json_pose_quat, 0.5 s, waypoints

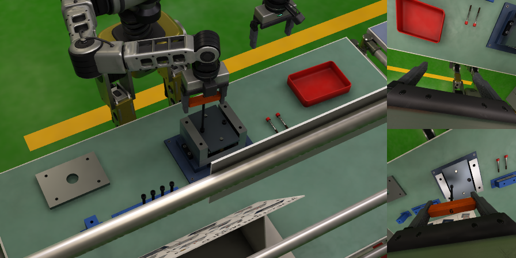R 486 -96 1156, 0 0 -100, 25 97 -1, 89. L 371 224 1131, 0 0 -100, -11 -99 0, 110. Base. Camera 1295 -699 2374, -49 35 -80, 56 83 2
{"right": {"position": [0.486, -0.096, 1.156], "rotation": [0.002, -0.127, -0.992, 0.002], "gripper": 0.089}, "left": {"position": [0.371, 0.224, 1.131], "rotation": [0.000, 0.999, -0.054, 0.000], "gripper": 0.110}, "base": [0.000, 0.000, 0.000]}

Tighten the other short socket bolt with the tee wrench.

{"right": {"position": [0.488, -0.094, 1.156], "rotation": [0.003, -0.630, -0.777, 0.003], "gripper": 0.079}, "left": {"position": [0.371, 0.223, 1.131], "rotation": [0.002, 0.999, -0.053, 0.000]}}
